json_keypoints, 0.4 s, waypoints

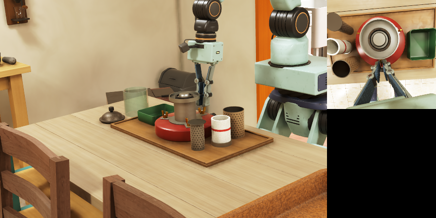R 452 5 97, 11 0 -99, 18 -98 2, 11. Base. Camera 1494 1187 547, -57 -77 -29, -79 61 -7
{"arm": {"points": [438.3, 5.1, 215.9, 448.9, 20.1, 96.3, 454.3, -10.4, 97.0]}, "base": [0.0, 0.0, 0.000]}

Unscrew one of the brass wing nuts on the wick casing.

{"arm": {"points": [439.1, 5.2, 215.7, 462.4, 15.9, 97.5, 440.9, -6.4, 95.3]}, "base": [-0.2, 0.1, 0.000]}
